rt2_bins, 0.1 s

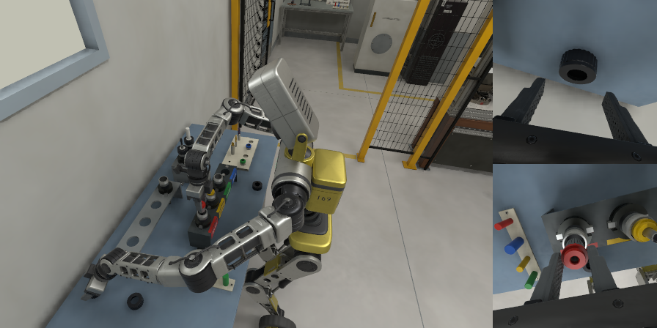R 359 144 214, 0 0 -100, -2 -100 0, 32. L 657 445 54, 60 12 -79, -19 98 0, 74. Base. Camera 84 749 980, 14 -74 -66, -98 -21 3

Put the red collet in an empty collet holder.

0 128 128 125 128 128 128 206 128 128 121 128 128 128 83 128 128 128
